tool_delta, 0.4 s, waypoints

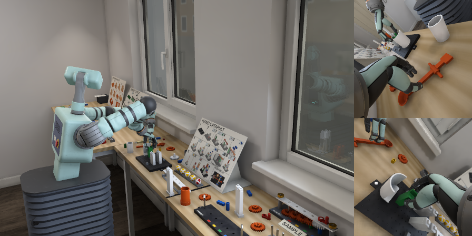R -189 732 1947, -3 100 -2, 89 4 46, 21, tips 12 23 105, 19 57 104, 3 57 104. L -205 775 2187, 0 100 0, -16 0 99, 25, tips 12 -20 104, 18 -58 105, 3 -58 105. Base. Camera 816, -1 27 96, 100 3 0

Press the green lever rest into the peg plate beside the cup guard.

R499501502500500500485t502512497i500495499m500495498 L500500500500500500501t500500500i500500500m500500500 B500501500
